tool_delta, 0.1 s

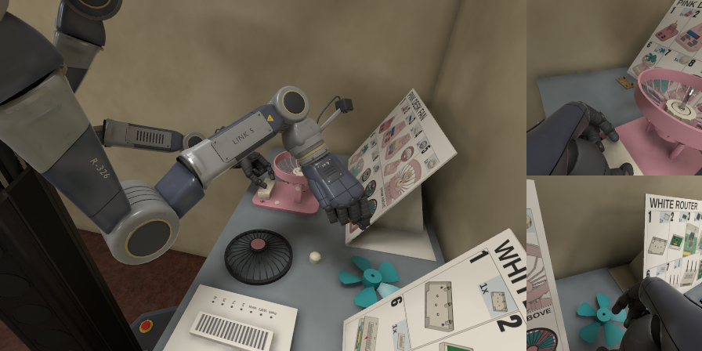R 160 352 406, 32 94 15, 41 1 -91, 30, tips 15 16 124, 15 78 125, 6 43 74, -10 40 66, -22 39 60. L -3 444 671, 62 70 -36, -52 2 -85, 19, tips 19 -24 124, 17 -71 125, 6 -44 73, -9 -40 64, -21 -40 58. Base. Camera 490, -2 54 84, 100 3 0

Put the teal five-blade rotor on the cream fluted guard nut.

R486529529494506515499t500500500i500500500m500500500r500500500l500500500 L492505507498498499505t496504501i498498500m500500499r500500500l500500500 B500500500
